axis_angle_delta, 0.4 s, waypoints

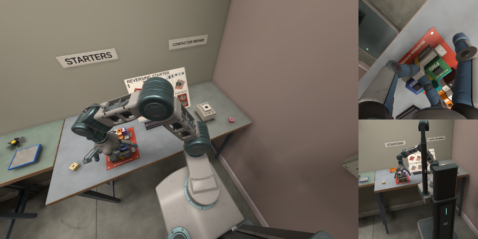R 384 329 92, 4 0 -100, 100 -2 4, 6, tips 0 -12 156, 97 0 156, 0 13 156, -98 0 155. Base. Camera 8 131 696, 58 -25 -78, -40 -92 0

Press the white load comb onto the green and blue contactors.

position: 0.0 0.0 -1.6; rotation: -0.86 0.51 -0.02 0.3; gripper: 0.0; thumb: 0.0 2.4 -1.7; index: 0.0 0.0 0.0; middle: 0.0 -3.8 -3.0; ring: 0.0 0.0 0.0
